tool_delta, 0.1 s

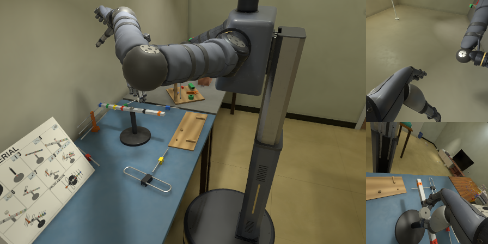R -198 580 1086, 1 100 1, 41 0 -91, 24, tips 15 25 124, 24 64 126, 6 64 125, -10 43 56, -22 42 51. L -300 247 977, -71 61 35, -2 48 -88, 96, tips 15 12 123, 21 -106 124, 4 -106 125, -13 -107 122, -28 -104 102. Camera 792, 0 55 84, 100 0 0

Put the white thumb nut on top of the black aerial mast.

R466500505501499497485t502520495i498488496m500492497r500500500l500500500 L500500500500500500500i500500500m500500500
